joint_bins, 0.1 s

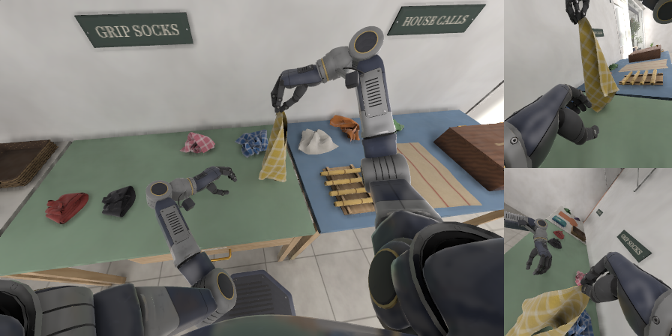R joints 32 72 -32 68 93 -97 -46, 559 -148 1197, 8 34 -94, 21 91 34, 0, tips 13 39 124, 21 50 126, 7 51 126, -13 47 122, -28 49 109. L joints -62 26 87 99 43 -93 -56, 455 34 949, 5 -61 -79, -69 56 -47, 40, tips 15 -20 124, 21 -74 125, 4 -74 125, -13 -75 122, -28 -77 109. Torso joints 638. Base. Camera 109 -10 1493, 61 -7 -79, -12 -99 0

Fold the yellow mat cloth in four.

128 128 128 128 128 128 128 0 128 128 128 128 128 128 128 128 128 128 128 128 128 128 128 124 131 134 129 127 132 138 105 128 128 128 128 128 128 128 128 128 128 128 128 128 128 128 128 128 128 128
